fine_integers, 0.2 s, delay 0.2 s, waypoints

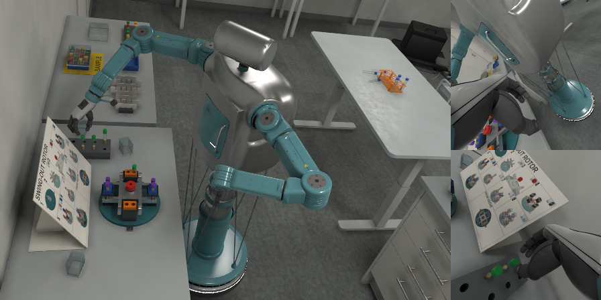R 564 -280 141, 0 1 -100, 97 25 0, 28, tips 15 25 125, 21 68 126, 4 68 126. L 240 275 204, 0 0 -100, 36 93 0, 53, tips 15 -13 124, 21 -81 125, 4 -81 125. Base. Camera 894 1137 1329, -46 -61 -64, -87 47 18
56421,-27988,14134,-19157,-24791,-64,2760,1519,2541,12450,2129,6765,12568,361,6837,12584,24017,27515,20352,5682,30865,-51,5324,1517,-1289,12439,2149,-8102,12525,430,-8123,12537,0,0,0

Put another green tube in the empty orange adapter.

56343,-28042,13928,-19329,-24778,-39,2837,1536,2540,12452,2125,6746,12564,361,6829,12588,24145,27488,20399,5684,30869,-53,5299,1502,-1247,12438,2150,-8139,12524,435,-8178,12537,3,-1,-2
